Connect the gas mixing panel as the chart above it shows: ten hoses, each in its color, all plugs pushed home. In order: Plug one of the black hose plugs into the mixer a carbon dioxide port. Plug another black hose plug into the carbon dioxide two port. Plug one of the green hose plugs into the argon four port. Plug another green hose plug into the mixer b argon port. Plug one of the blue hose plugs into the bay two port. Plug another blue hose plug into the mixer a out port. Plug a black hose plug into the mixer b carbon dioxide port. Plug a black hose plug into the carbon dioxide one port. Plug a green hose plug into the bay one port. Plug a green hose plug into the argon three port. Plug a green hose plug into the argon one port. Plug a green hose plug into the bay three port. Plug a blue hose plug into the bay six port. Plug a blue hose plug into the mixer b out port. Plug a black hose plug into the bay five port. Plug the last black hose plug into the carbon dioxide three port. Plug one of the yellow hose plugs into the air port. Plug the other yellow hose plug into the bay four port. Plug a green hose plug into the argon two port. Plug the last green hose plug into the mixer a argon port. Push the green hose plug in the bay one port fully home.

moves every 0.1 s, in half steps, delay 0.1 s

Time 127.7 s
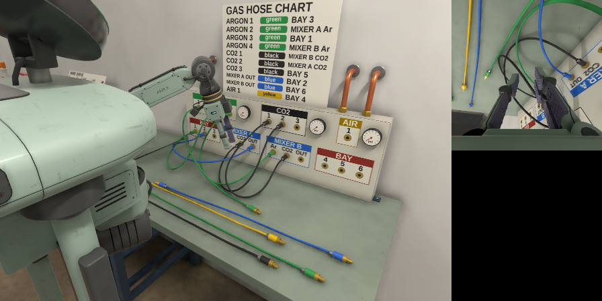C524 R502586462529596504519490598030e404566443

R557534392490550499500e552530531
R555534394490550501500e560526530
R551534398490548503500e564522528
R542528415492540503500e560516522
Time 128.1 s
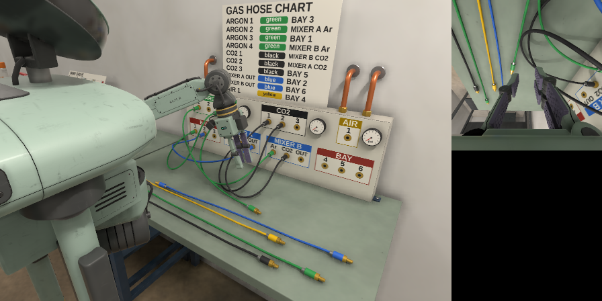C524 R513593440527595488551496586030e414571449

R532520440494528500500e545512515
R520510465496518500500
R509506481498510500500
R503502492
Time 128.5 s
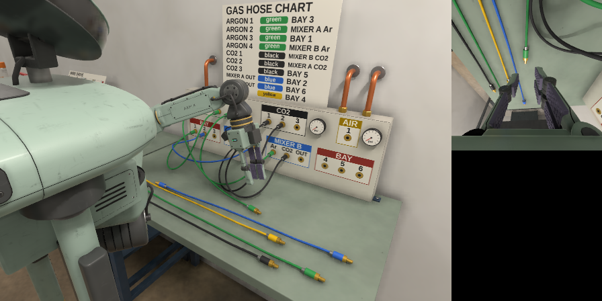C524 R520597427523595479568500573030e424574452

hold
hold
hold
R496528504
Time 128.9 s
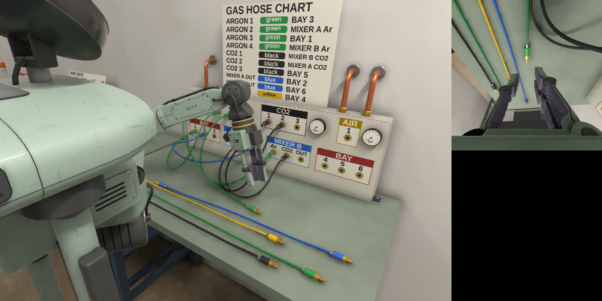C524 R521597425522595478570500571030e425574452

R493556509
R489576513500502500500e474544500
R489578511e472542498
R491574509
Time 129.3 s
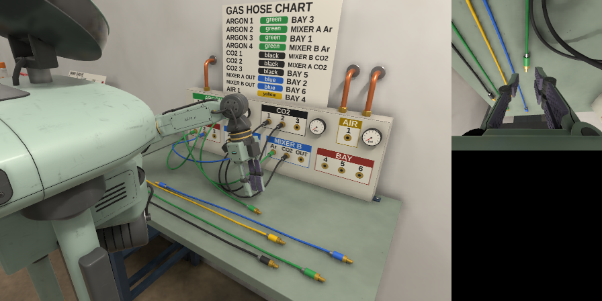C524 R519609427522595478571500571030e422580453

R496566504
R498548504
R498528500
R500512500
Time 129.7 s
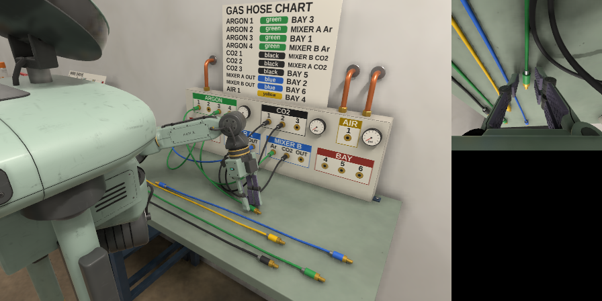C524 R518621428522595478571500571030e419588452

hold
hold
R500502500498500500470
hold
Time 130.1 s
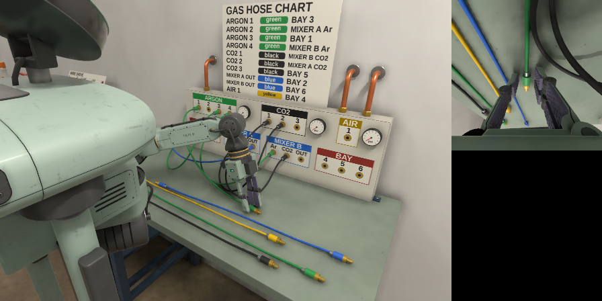C524 R518621428522595478571500571029e418589452

hold
hold
hold
hold
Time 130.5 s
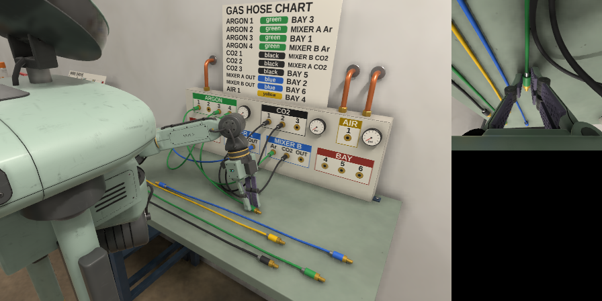C524 R518621428522595478571500571015e418589452

hold
hold
hold
hold
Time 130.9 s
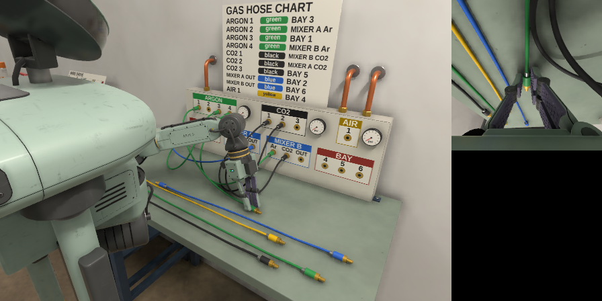C524 R518621428522595478571500571014e418589452

R496466504500494500500e498476498
R491430513500486502500e494454496
R476408536498472502500e479446489
R458406561496462504500e459448481
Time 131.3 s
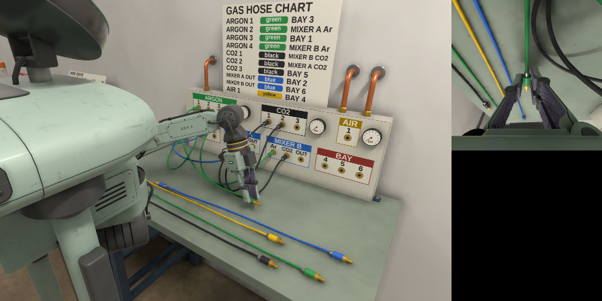C524 R517613430523595479566500575014e418585452

R443416580492454505500e446454473
R438426588492452505500e446460472
R434432593492452505500e450464471
R434438593494452504500e458466473
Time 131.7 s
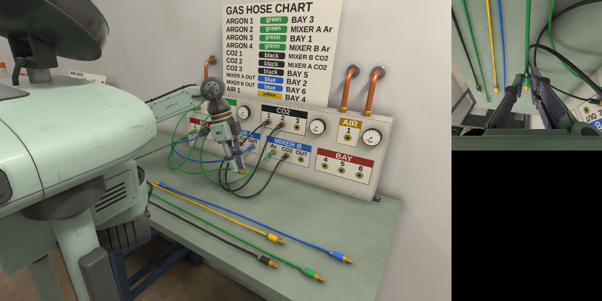C524 R505596446527595483539506592014e408575447

R432440597492450505500e466466474
R432442597492452503500e470466474
R432446597492452503500e478466477
R430450599492448501500e483466479
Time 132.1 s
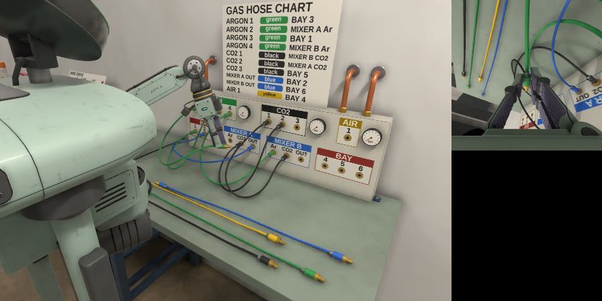C524 R491583466530594486506512599014e400569442

R429456601492448501500e487468481
R429460603492448501500
R427462605494446498500
R429468607494446498500e508476495
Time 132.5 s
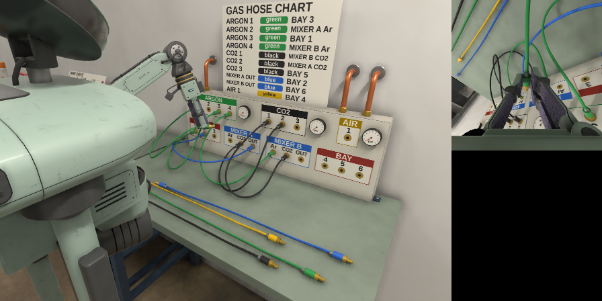C524 R477574486534594492470519593014e398562438

R439488612494442498500e514482501
R455514613494442496500e521492511
R486556597496450498500e517520517
R517590579498460498500e511538519
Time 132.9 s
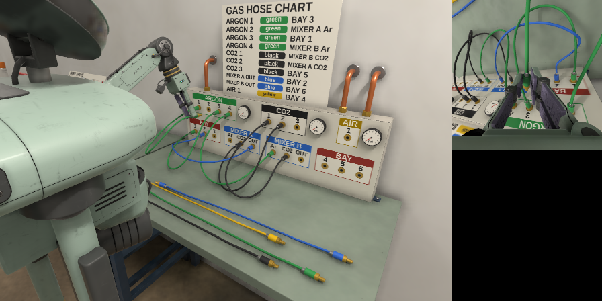C524 R465573508538592501437525573014e401559439

R544610553500472500500e505548520
R554612534502480500500e501550516
R550596523502486500500e503544514
R539574517502490500500
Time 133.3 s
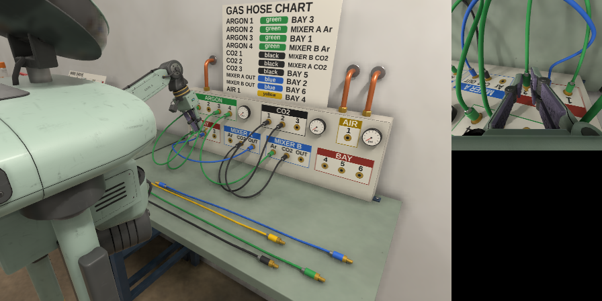C524 R473594518538592507424526560014e403567443

R525546510
R516526503500498500500
hold
hold
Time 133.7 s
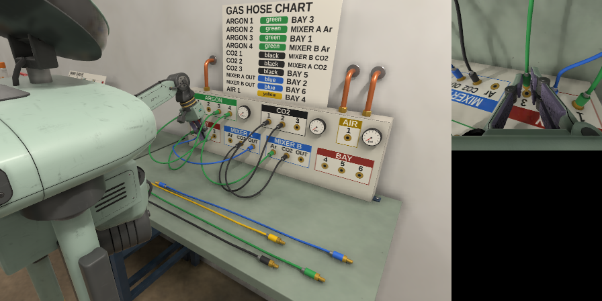C524 R477602520537592509422526557014e404573445

hold
hold
hold
hold
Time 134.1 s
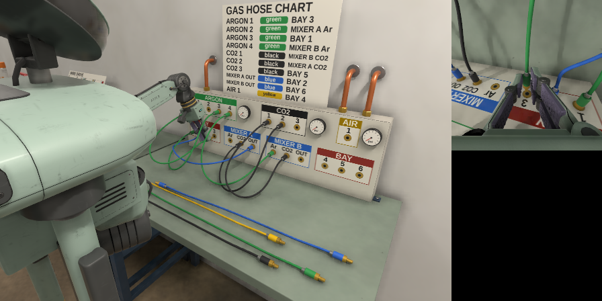C524 R477602520537592509422526557014e404573445

R500500502
R502500506
R505500510502498500500
R505498510
R505498510
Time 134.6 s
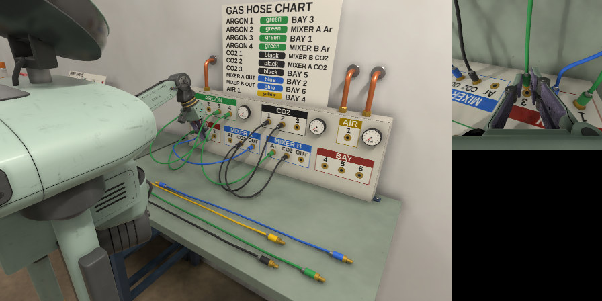C524 R478602521537592509422526557014e405573445

R507498510
R507500510
R507500510502498498500
R507500510
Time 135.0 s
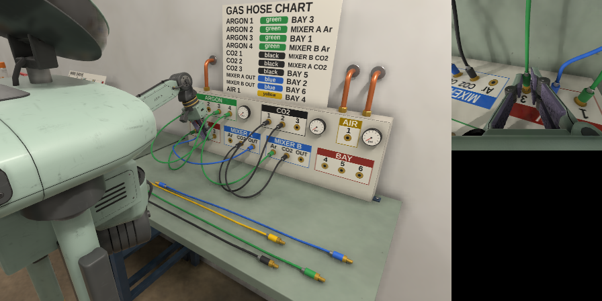C524 R479602523537592510422526557014e407573446

R509500511
R509500513
R509500513504500498500
R511502515
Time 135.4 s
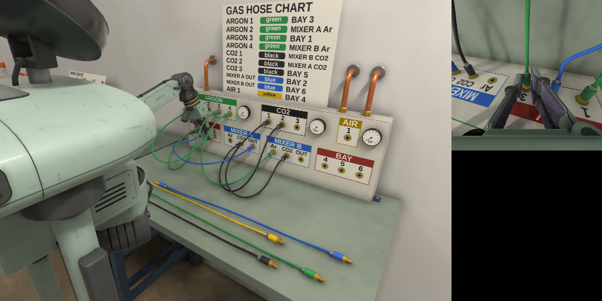C524 R480602524538592510422526556014e409573447

R513502517
hold
R507500512504498498500
hold
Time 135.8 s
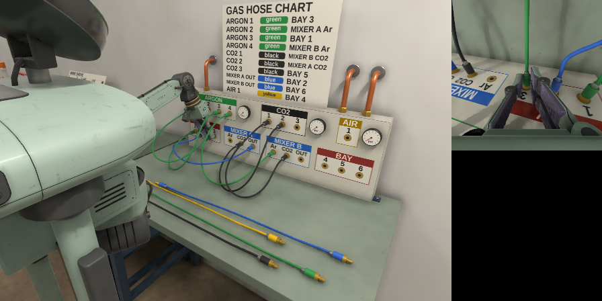C524 R481602525538592510422526557014e410573448

hold
R504500506504498498500
R502500504502500500511
R500500502
R500500502500500500500
hold
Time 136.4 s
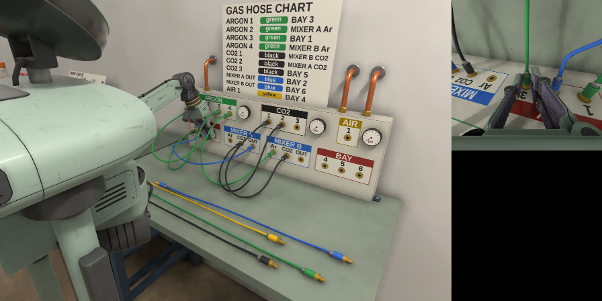C524 R481602526538592510422526557016e410573448

R498494498e498490498
R483472489e483480487
R464442476e473470480
R447416463e464462472
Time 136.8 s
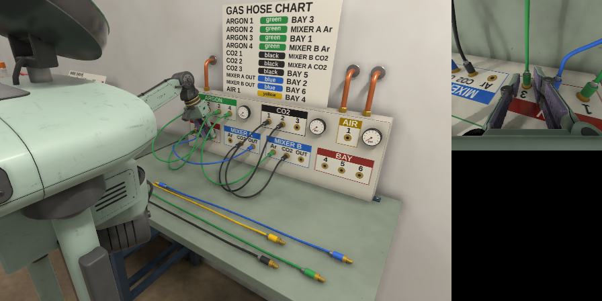C524 R480600525538592510422526557026e409571447

R443402454500502500500e462454468
R456404437500508502500e461454462
R478418417500516502504
R513446401500526504500
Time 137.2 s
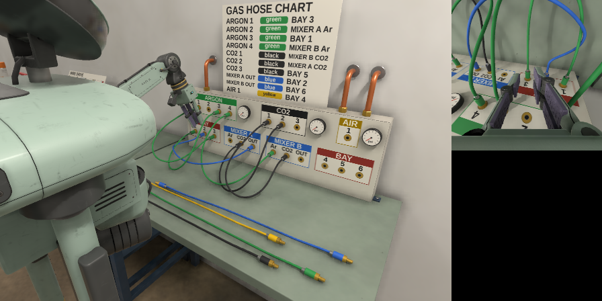C524 R470582515538592510423525558026e401563440

R543474393500532506500e481488481
R567500391500534506500e491496493
R577514395500534506500e500502500
R581522394500536504500e511506509
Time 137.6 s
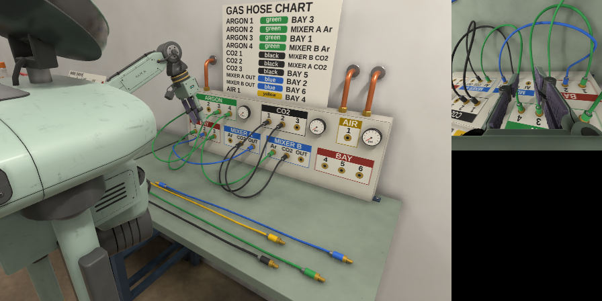C524 R476575495536593505435521573030e397559436

R581522398502536504500e517504513
R581522398502536504500e523502517
R581520398502534504500e531500520
R581522396502534504500e538500522
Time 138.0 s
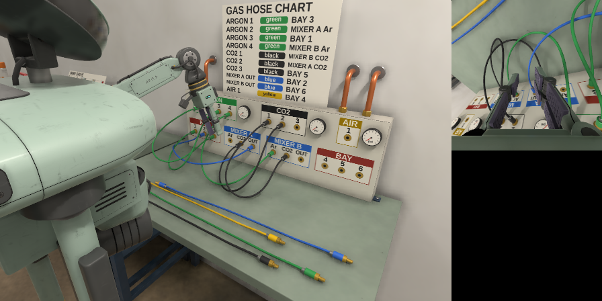C524 R492579474533594499454517587030e399560438

R581520396502536504500e548496523
R580520401504536504500e554494525
R580520401504534502500e560492524
R579520399504534502500e566492524
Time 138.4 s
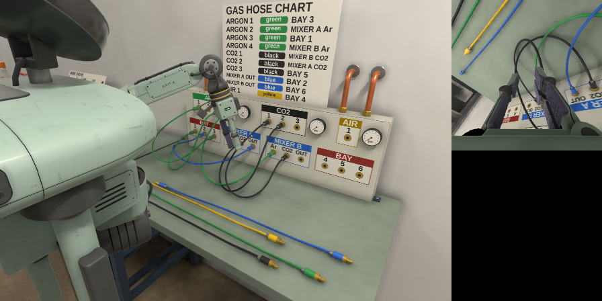C524 R507583456530595494473514595030e409559442

R577520399504534502500e576490521
R580520401504534502500e584490521
R580520401504532502500e600516529
R579520399504534500500
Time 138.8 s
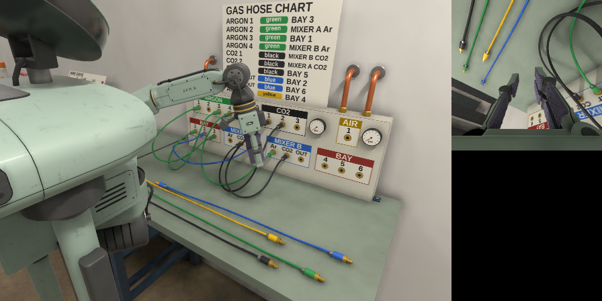C524 R525588433525596491499510600030e424556447

R579522399504534500500
R580520401506534500500e608490499
R580518401506534500500e614492492
R580520401506534500500e628516490
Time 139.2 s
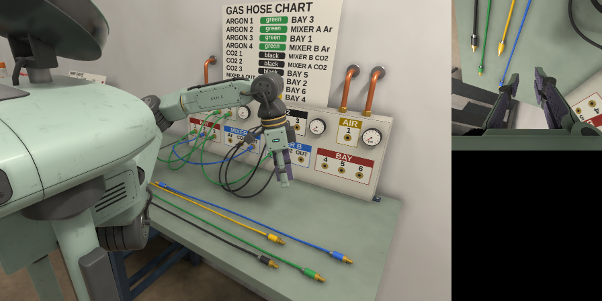C524 R541592412522597489523506597030e447558450

R578520403504532498500
R580522401504532498500
R578518403504532498500
R563516420504526498500e588496460
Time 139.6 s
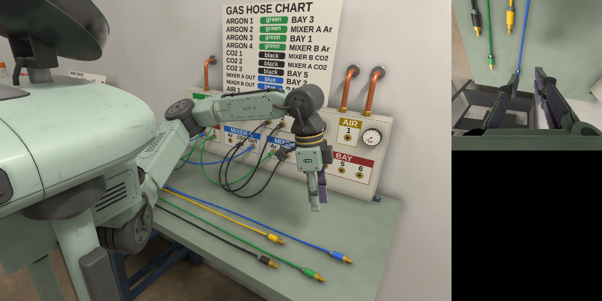C524 R558596391519597487545503589030e472560446

R548512439504520498500
R530506466502512498500
R517502483500506498500
R506502496500502498500
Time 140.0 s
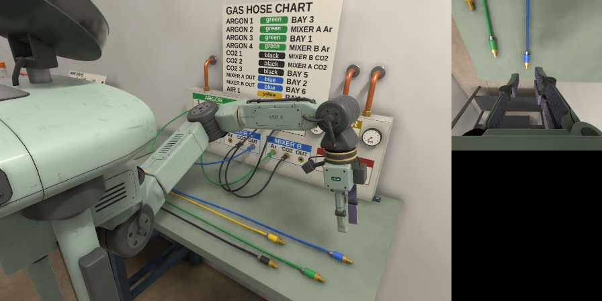C524 R568598378517598487558500581030e487560439

hold
hold
hold
R496524504
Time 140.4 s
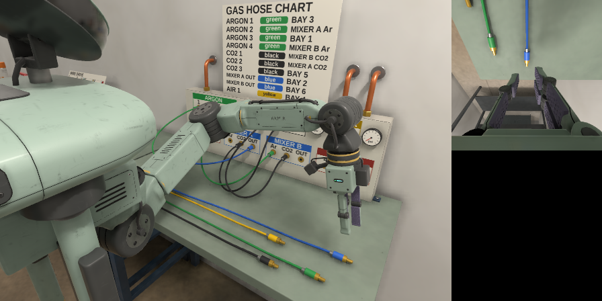C524 R569599377518598487559500581030e488560439

R490552507
R489574511e483532521
R489576511e483532521
R490572507e485532519
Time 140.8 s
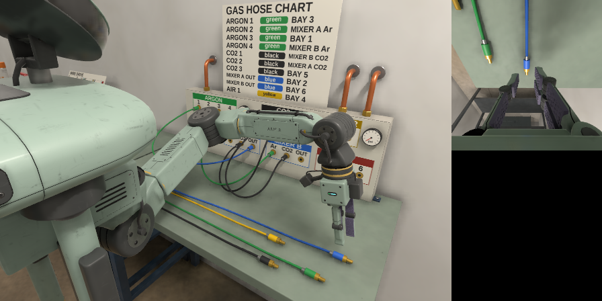C524 R567609379518597487559500581030e486564441

R494564502e493528513
R498546502
R500526502
R500512500
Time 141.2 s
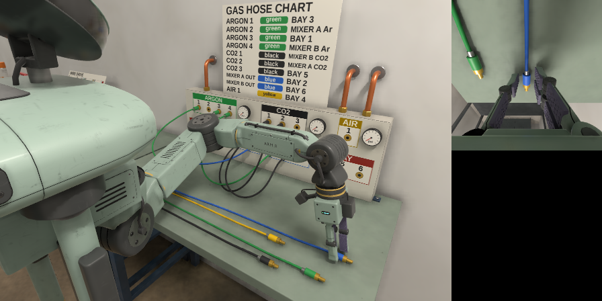C524 R566621379518598487559500581030e485570444

R500504500500500498500
hold
R500502500498500500470
hold
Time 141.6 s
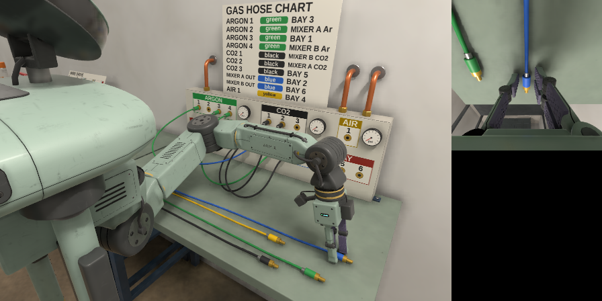C524 R566622380519597487559499581030e485571444

hold
R500502498500500500500
hold
hold
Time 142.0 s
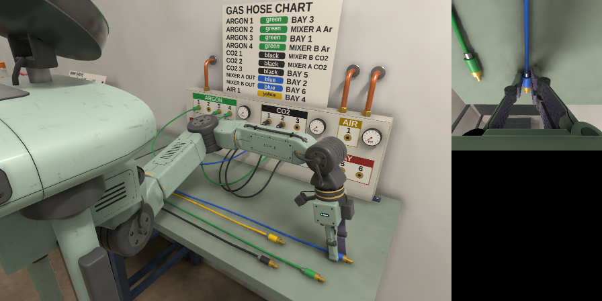C524 R566622380519597487559500581015e484571444

hold
hold
hold
hold
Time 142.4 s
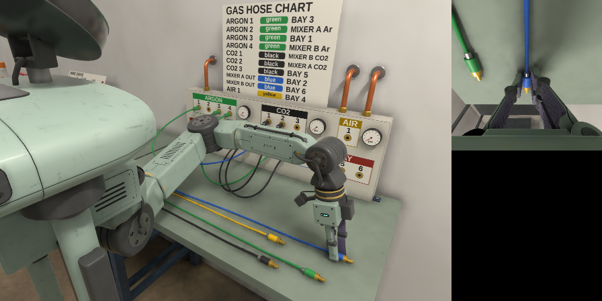C524 R566622380519597487559500581015e485571444

R502468506500492500500
R507436514498480502500
R516424535494460502500e491454491
R528440552490444505500
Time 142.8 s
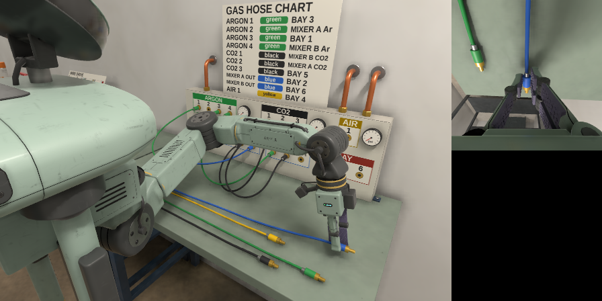C524 R567614381519597487551501586015e484568444

R535458568488434505500
R535472570488434503500
R535480570488434501500e488486501
R535482570488436501500e490482499
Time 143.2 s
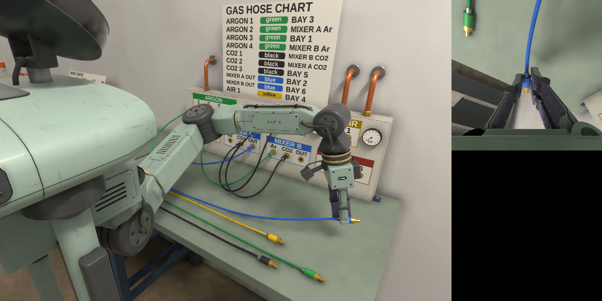C524 R574605395522597489507510599015e482563443

R537486572490436499500e492486499
R539488574490434497500e494488498
R541490577490434495500e498488496
R545488581490434495500
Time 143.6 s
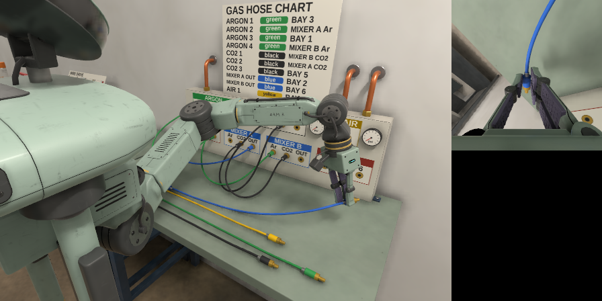C524 R582603410527596492462518591015e480560443

R550494583491436493500
R554498585493438492500
R549504573498454496500e523500486
R540508554500472498500e525496484
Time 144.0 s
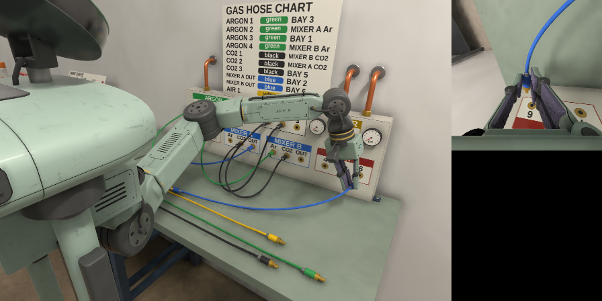C524 R592602427533595499428525565015e483559441

R526506532502484498500e517502491
R513504515e510506497
R504502506e504504500
R502502502500500500500e502498498
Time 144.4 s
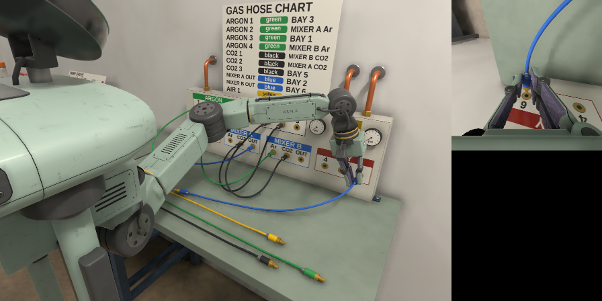C524 R596603433533594503422526557015e487560439

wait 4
R500500498
hold
hold
hold
